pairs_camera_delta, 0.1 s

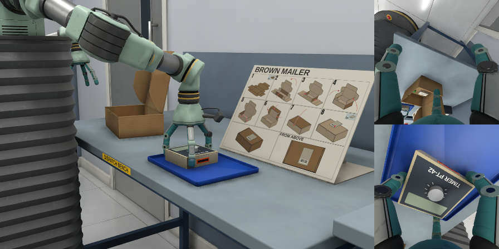R 5 86 1090, 1 98 20, -82 12 -57, 123, tips 0 -69 147, 61 35 147, -60 34 146. L -480 -188 1769, 12 99 12, -1 -12 99, 142, tips 0 82 147, 71 -41 147, -72 -41 146. Base. Camera 1125, 0 -98 -20

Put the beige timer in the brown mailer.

R: position x=+0 y=-2 z=+0 grip=-18 thumb thumb_x=+0 thumb_y=+16 thumb_z=+2 index index_x=-24 index_y=-14 index_z=+2 middle middle_x=+25 middle_y=-14 middle_z=+1 | L: position x=+0 y=+0 z=+0 rotation rx=+0.0 ry=+0.0 rz=-0.1 thumb thumb_x=+0 thumb_y=+0 thumb_z=+0 index index_x=+0 index_y=+0 index_z=+0 middle middle_x=+0 middle_y=+0 middle_z=+0 | base forward=+0 left=+0 turn_left=+0.0
